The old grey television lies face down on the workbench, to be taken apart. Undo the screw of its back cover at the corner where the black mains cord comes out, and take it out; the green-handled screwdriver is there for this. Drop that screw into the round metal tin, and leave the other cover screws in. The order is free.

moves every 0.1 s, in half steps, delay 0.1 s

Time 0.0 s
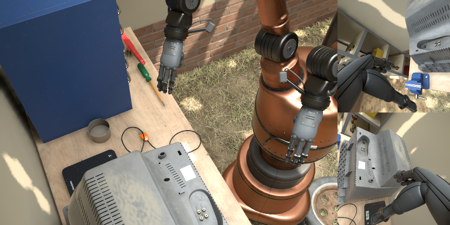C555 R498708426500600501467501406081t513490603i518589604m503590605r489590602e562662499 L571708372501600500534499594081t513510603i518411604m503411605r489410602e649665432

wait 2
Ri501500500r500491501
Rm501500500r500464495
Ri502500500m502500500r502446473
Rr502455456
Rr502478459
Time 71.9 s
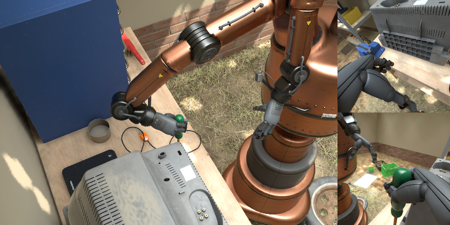C555 R506763423565569534559483421000t529545597i518541600m506541603r491536545e516694450 L566768427461589522506479598081t513510603i518411604m503411605r489410602e596651469

R513502502503570497500
R515502500503586497500
R515502493503600497500
R511502488501606496500
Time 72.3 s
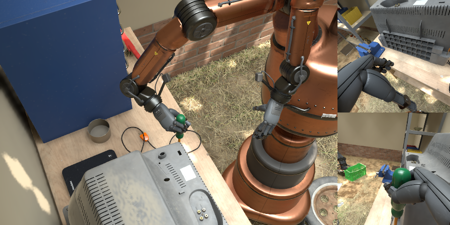C555 R509763420572568489500483401000t528545597i518541600m506541603r492536545e513674458 L566768427461589522506479598081t513510603i518411604m503411605r489410602e596651469

R509502487499606496500
R507502488501600496500e494456556
R505502488500592494500e496476537
R502502487498588494500
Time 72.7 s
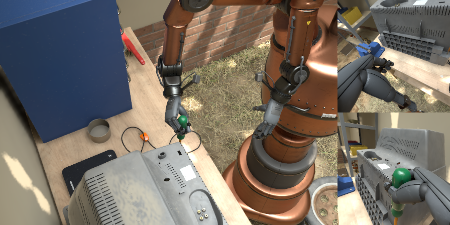C555 R509763416545568442433484428000t528544597i518541600m506541603r492536546e512663468 L567768427461589522506479598081t513510603i518411604m503411605r489410602e596651469

R500502485497588497500t493523484i499493498m498485490
R497502484497590497500
R495502485497592497500
R492502488495594497500i499491496
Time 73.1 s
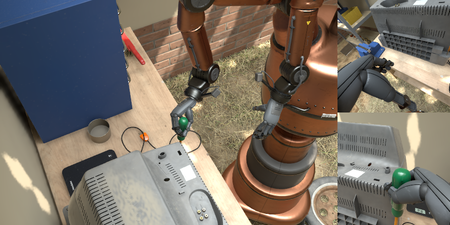C555 R506763413500568427402484485000t528544597i517542601m505542604r492537546e513665463 L566768427461589522506479598081t513510603i518411604m503411605r489410602e596651469

R490502488495594497500
R487502491496598499500
R485502492496604499500
R486504496496610499500
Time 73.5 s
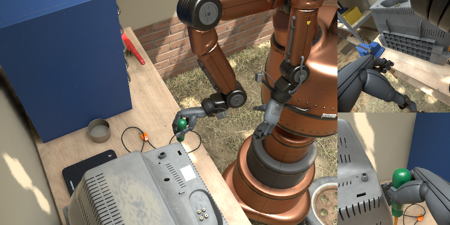C555 R502763413451568445417484554000t527544597i515542601m505542604r492537546e516674450 L567768427460589522506479598081t513510603i518411604m503411605r489410602e596651469

R487504500496604499500
R494512500498568499500
R498520499498520501500
R501522498496464501500t493523484m498483488
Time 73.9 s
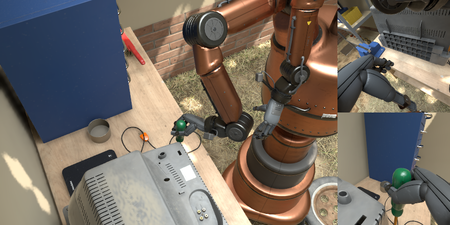C555 R500763413431568475452483586000t527544598i515542601m505542604r492537546e519681445 L567768427460589522506479598081t513510603i518411604m503411605r489410602e596651469

R505520496496424499500
R508520498496406499500
R508520498496400499500
R512520498498400499500
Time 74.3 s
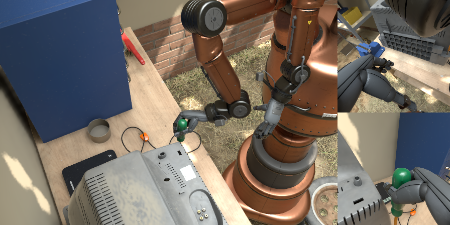C555 R503763413461568438410483539000t528544597i515542601m505542604r492536545e517671451 L567768427460589522506479598081t513510603i518411604m503411605r489410602e596652469

R515520500496402499500
R513518502495404497500e484486543
R512518505496404495500e486492542
R511518507496402495500e485502540
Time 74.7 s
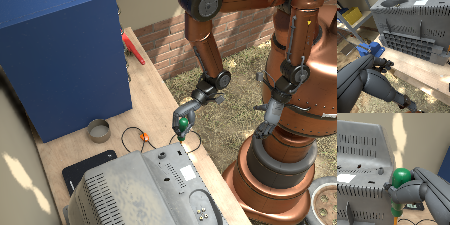C555 R507763413502569427403483481000t528544597i515542601m505541604r491536545e515665457 L567768427460589522506479598081t513510603i518411604m503411605r489410602e596651469

R510518512496404495500e486514529
R508518514498402494500
R507518515500400494500
R503518516502400493500
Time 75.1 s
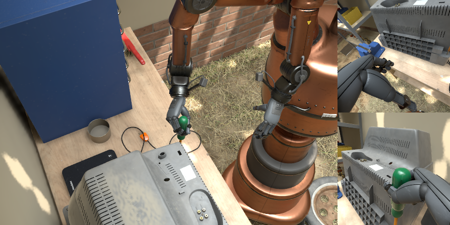C555 R509763416553569450445482418000t528544597i515542601m505541604r492536544e513665463 L567768427460589522506479598081t513510603i518411604m503411605r489410602e596651469

R501518518502398493500
R501518516505394494500
R499518517505392494500
R496518516506398494500
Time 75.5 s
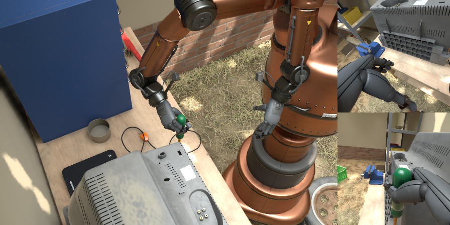C555 R509763421572569499515482403000t529545597i515542601m505541604r491536544e513679456 L567768427460589522506479598081t513510603i518411604m503411605r489410602e596651469

R496518514507412496500
R497518511508420498500
R500518513508442498500
R503518510508470498500
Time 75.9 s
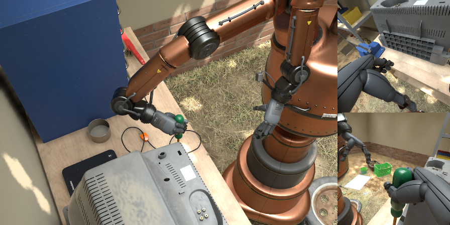C555 R506763423563569536562483424000t529545597i515542601m505541604r491536544e517697449 L567768427460589522506479598081t513510603i518411604m503411605r489410602e596652469

hold
hold
R505508509
R504502507506500498500
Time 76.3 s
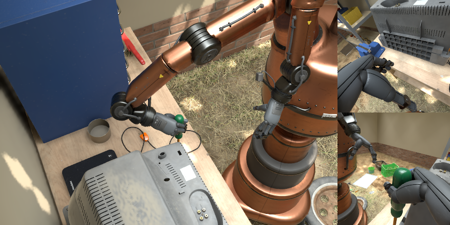C555 R506763423562569538565483426000t529545597i515542601m505541604r491536544e517699449 L567768427460589522506479598081t513510603i518411604m503411605r489410602e596651469

R505500503505528496500
R511500501505558496500
R513500502504574499500
R514502498503588497500
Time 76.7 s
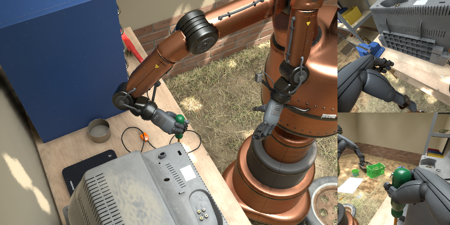C555 R508763422571568518540483410000t528544597i515542601m505541604r492536545e515688451 L566768427461589522506479598081t513510603i518411604m503411605r489410602e596651469

R512502492503600497500
R509502489501608498500
R509502487501610496500
R505502488501602496500
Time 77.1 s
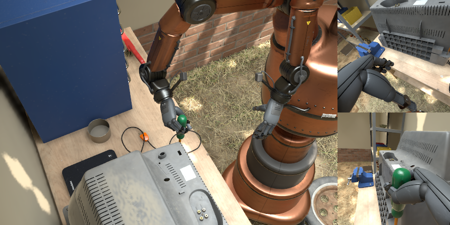C555 R510763417560568458457483411000t528544597i515542601m505541604r492536545e513666463 L566768427461589522506479598081t513510603i518411604m503411605r489410602e596651469

R503502489501592496500
R502502487499588496500
R500502485499588496500
R495502485499588496500t494525483i501492496m498485489
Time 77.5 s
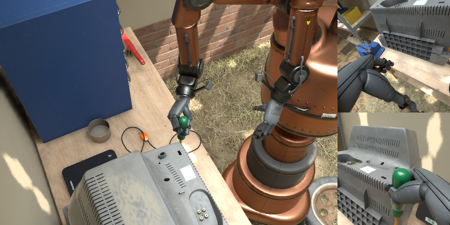C555 R508763414520568429411484458000t527543598i515542601m505541604r492537546e513663465 L566768427461589522506479598081t513510603i518411604m503411605r489410602e596651469

R494502487497590497500
R492502488497594497500
R491502490497596497500
R487502491496598499500
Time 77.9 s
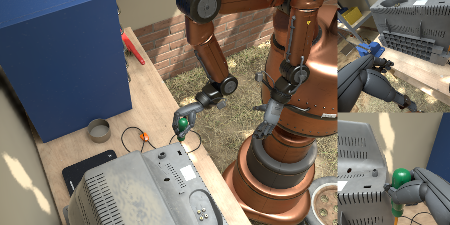C555 R504763412472568433404484524000t527543598i516542601m505541604r492537546e516669454 L567768427460589522506479598081t513510603i518411604m503411605r489410602e596651469

R486502494496600501500
R486502496496606499500
R487506500496598499500
R494514500498560501500
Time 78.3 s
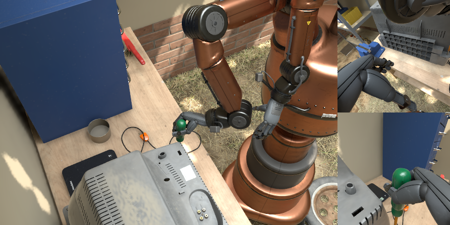C555 R500763413436568464439484578000t527544598i516542601m505542604r492537546e519676446 L567768427460589522506479598081t513510603i518411604m503411605r489410602e596651469

R499520498498510501500
R501520498496456501500t493524484i501492496m498484488
R503520497496418501500e483486532
R506520498496404501500e475482547
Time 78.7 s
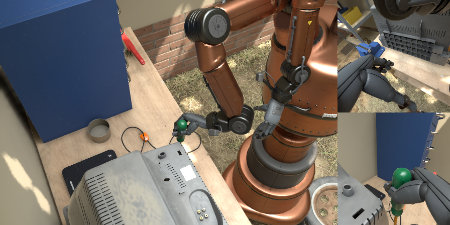C555 R502763413443568454427483566000t527544598i517542600m505542604r492537546e518675447 L567768427460589522506479598081t513510603i518411604m503411605r489410602e596652469

R510518499496402499500e477476549
R512518498498402499500e480476550
R513518500496402499500e480480552
R513518502495402497500
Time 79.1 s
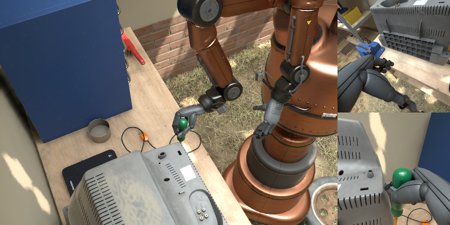C555 R505763413480569430402483511000t528544597i518541600m505541603r492536545e515669455 L567768427460589522506479598081t513510603i518411604m503411605r489410602e596652469

R512518505497404497500
R509516510497404497500
R510516512496402495500
R506516513498402494500e490526509
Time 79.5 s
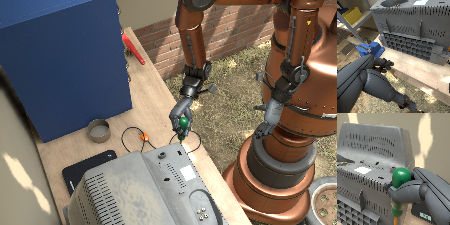C555 R509763415535568436422483439000t528544597i518541600m505541603r492536545e512663467 L567768427460589522506479598081t513510603i518411604m503411605r489410602e596651469

R505518515498404494500
R504516513500402494500
R503518516503398495500
R499518517503394495500
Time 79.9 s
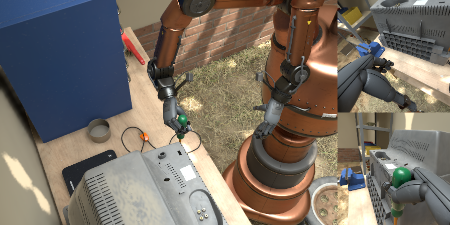C555 R509763418565569467471483406000t529544597i518541600m505541603r492536544e512667464 L567768427460589522506479598081t513510603i518411604m503411605r489410602e596651469

R497518518505394494500
R496516514505400496500
R497516511505412496500
R497516511505420496500
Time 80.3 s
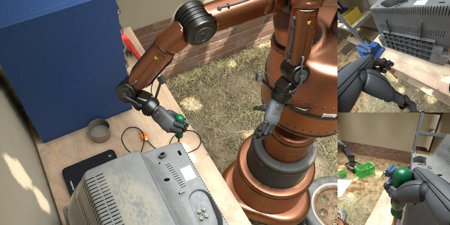C555 R507763422570569518540483410000t529545597i518541600m505541603r491536544e513683454 L567768427460589522506479598081t513510603i518411604m503411605r489410602e596651469

R499516511507444496500
R504516507508472498500
hold
hold
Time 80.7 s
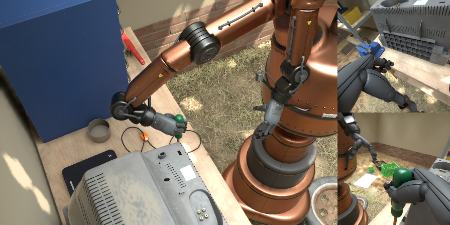C555 R506763423561569539565484426000t529545597i518541600m505541603r491536544e517698450 L567768427460589522506479598081t513510603i518411604m503411605r489410602e596651469

R504508507505496496500
R504500507505502496500
R507498502505528496500
R511500501503556497500
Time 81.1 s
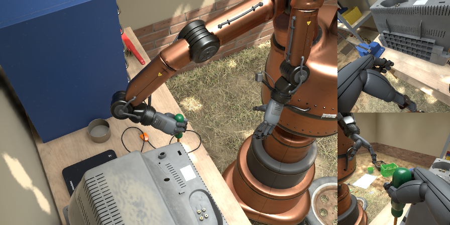C555 R506763424564568536561484423000t528544597i518541600m505541603r492536545e516696450 L566768427461589522506479598081t513510603i518411604m503411605r489410602e596652469

R513500500501574498500
R513500496501590498500
R514500492501600498500
R511500488501606496500
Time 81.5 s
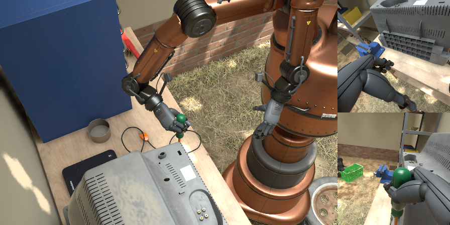C555 R509763421573568493506483402000t528544598i518541600m505541603r492536545e513678456 L566768427461589522506479598081t513510603i518411604m503411605r489410602e596651469

R508500485499606496500
R506500486499598496500e495460554
R504500486499590496500e496478537
R502500487499586496500e500494506
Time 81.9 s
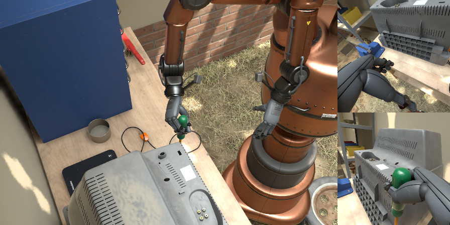C555 R509763416548568444436483425000t528544598i518541600m505541603r492536545e512664468 L566768427461589522506479598081t513510603i518411604m503411605r489410602e596651469

R500500485499586496500e503506482
R497500482497586497500t493524483i499493497m498485489e504518465
R495500485497588497500e508530450
R492500488497592497500
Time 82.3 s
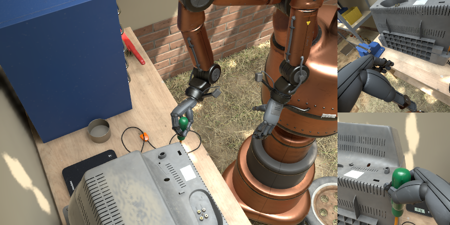C555 R506763413499568427402484487000t528544598i518542600m505541604r492537546e513665463 L566768427461589522506479598081t513510603i518411604m503411605r489410602e596651469

R490500486496596499500
R486500490496598501500
R485500492496604501500
R484500496496608499500
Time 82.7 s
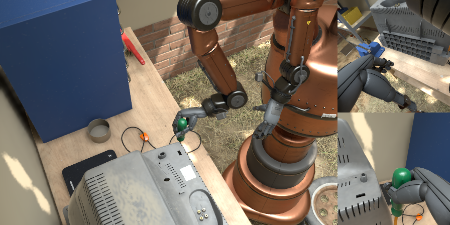C555 R502763413450568447419484556000t528544598i518542600m506541604r492537546e516674450 L567768427460589522506479598081t513510603i518411604m503411605r489410602e596651469

R487504500496602499500
R494512500496562501500
R499520498496514501500
R501522496497460503500
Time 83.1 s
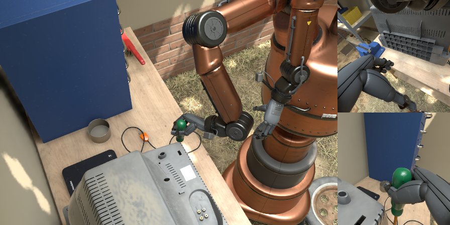C555 R500763414432568473450484585000t528544597i518542600m506542604r492537546e519680445 L567768427460589522506479598081t513510603i518411604m503411605r489410602e596651469

R503520495497420503500
R507520496498404501500
R510518497498400501500
R512518498496400499500e480480550
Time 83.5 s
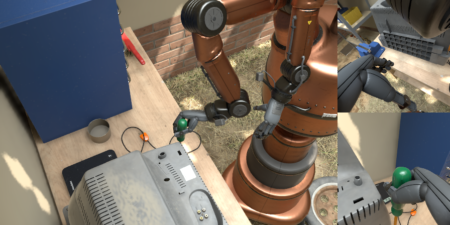C555 R503763413462568438409483538000t529545597i518542600m506541603r492536545e517671451 L567768427460589522506479598081t513510603i518411604m503411605r489410602e596652469

R513518500495402497500e480484552
R513518502495402497500e484486544
R512518505495402497500e484494544
R511518507497404497500e485502540
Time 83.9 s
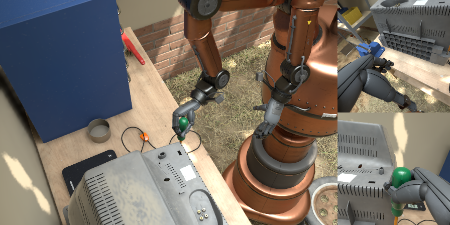C555 R507763414510568428406483471000t529545597i518542600m506541603r492536545e514664461 L567768427460589522506479598081t513510603i518411604m503411605r489410602e596652469

R509518510497404497500e486512529
R508516512498402494500e488526514
R505516515500400494500e490540495
R503518516501398496500e492558475
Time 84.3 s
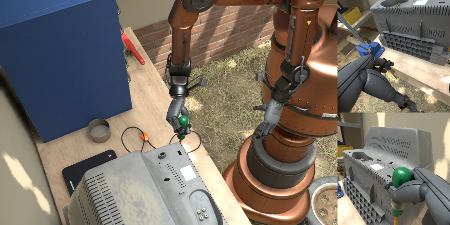C555 R509763416549569446439483422000t529545597i518542600m505541603r492536545e513663464 L567768427460589522506479598081t513510603i518411604m503411605r489410602e596651469

R503518516501396496500e497574461
R500516515503394495500
R496516514505394494500t491522485
R496516514505400494500
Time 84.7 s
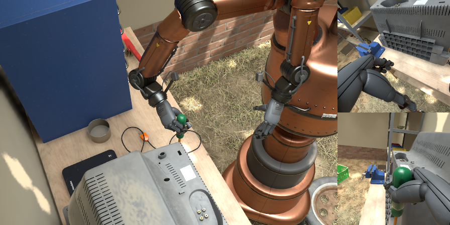C555 R509763421572569494507483402000t529545597i518542600m505541603r492536545e513674458 L567768427460589522506479598081t513510603i518411604m503411605r489410602e596652469

R497516511505412496500
R497516509505420496500
R500516508505444496500
R504516507505474496500
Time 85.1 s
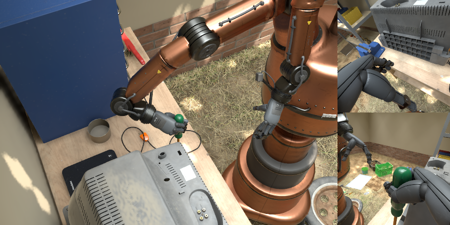C555 R506763423563569535561484422000t529545597i518542600m506541603r492536545e516694450 L567768427460589522506479598081t513510603i518411604m503411605r489410602e596651469

hold
R505516509506494498500
hold
hold
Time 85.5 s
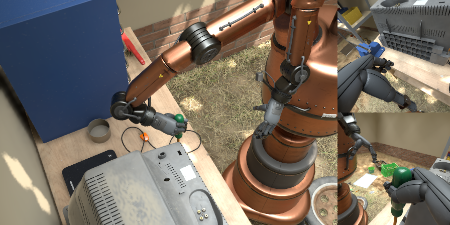C555 R506763424562569538564484425000t529545597i518542600m506541603r492536545e517698449 L567768427460589522506479598081t513510603i518411604m503411605r489410602e596651469

R504508505
R504500505505500496500
R507498502503526497500
R511500501503556497500
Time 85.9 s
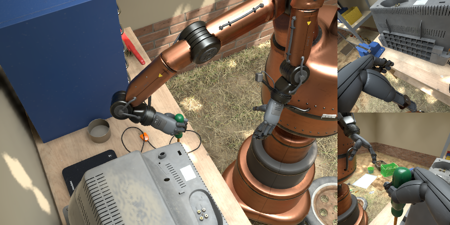C555 R506763424564568536561484423000t529545597i518542600m505541603r492536545e517697449 L566768427461589522506479598081t513510603i518411604m503411605r489410602e596652469

R515500500503574497500
R515500495501590498500
R514500490499602498500
R509500489499608496500
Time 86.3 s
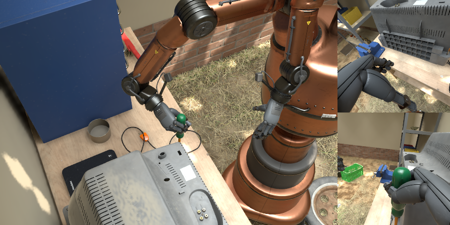C555 R509763420572568486496484401000t528544597i518542600m505541603r492537546e513673458 L566768427461589522506479598081t513510603i518411604m503411605r489410602e596651469

R508500485499608496500
R506500486499600496500e496460547
R504500486499590496500
R502500485499588496500
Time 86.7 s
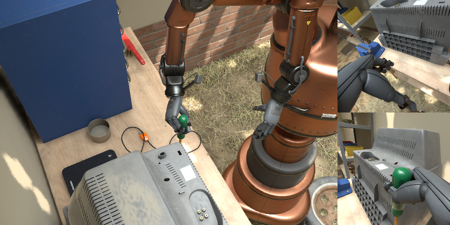C555 R509763416542568440429484431000t528544597i518542600m506541603r492537546e512663467 L566768427461589522506479598081t513510603i518411604m503411605r489410602e596651469

R499500484497588497500
R497500482497588497500
R493500483497590497500
R492500486498594499500t493524484
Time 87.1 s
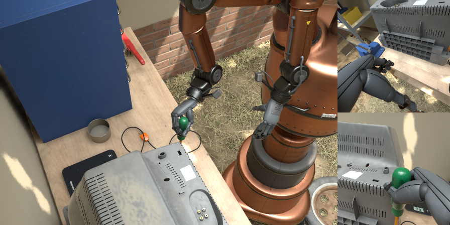C555 R506763413497568427402485490000t528544597i518542600m506541603r492537546e514665461 L566768427461589522506479598081t513510603i518411604m503411605r489410602e596651469

R490500488496596499500
R487500491496596499500
R486500494496600501500
R484500496496608501500
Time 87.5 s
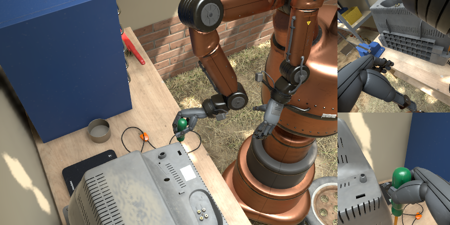C555 R502763413449568447420484557000t528544597i518542600m506541603r492537546e517674449 L567768427460589522506479598081t513510603i518411604m503411605r489410602e596651469

R487504500496598499500
R493514498498558501500
R499520498498508501500
R503520497496454501500
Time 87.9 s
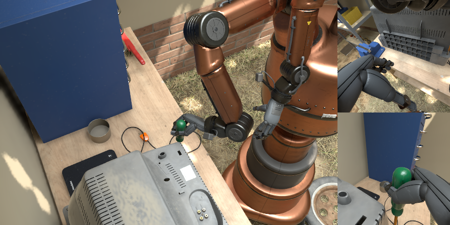C555 R500763413432568473450484585000t528544597i518541600m506541603r492537546e520679444 L567768427460589522506479598081t513510603i518411604m503411605r489410602e596651469

R503520497496418501500e489480524
R505520496496404501500e482476537
R510520497496402501500e481478541
R511520497496400499500
